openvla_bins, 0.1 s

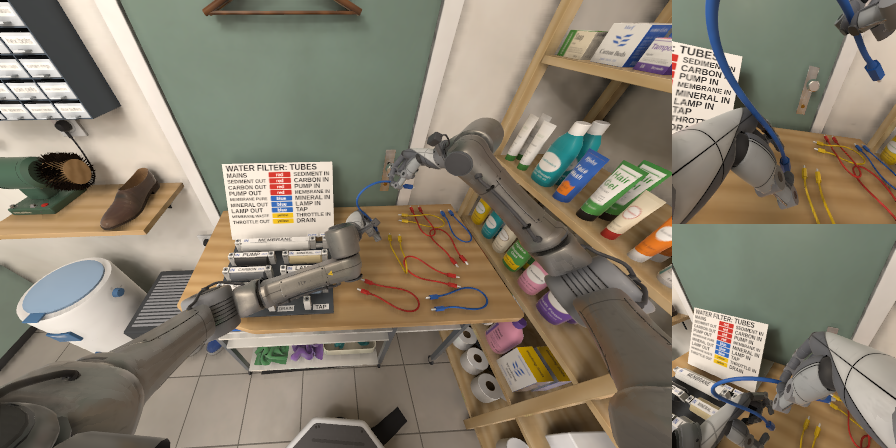R 160 -116 646, -52 66 53, -14 -68 72, 0, tips 19 44 123, 20 60 123, 7 48 68, -11 46 60. L 132 16 761, 69 31 66, 30 71 -64, 20, tips 16 -25 122, 17 -76 123, 7 -47 80, -11 -44 71. Base. Head 3 43. Camera 1535, 0 -73 -69

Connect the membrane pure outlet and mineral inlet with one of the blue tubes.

128 128 128 128 128 128 0 128 128 128 128 128 128 128 128 128 128 128 128 128 128 128 128 128 128 44 128 126 128 129 129 128 128 128 128 128 128 128 128 128 128 128 128
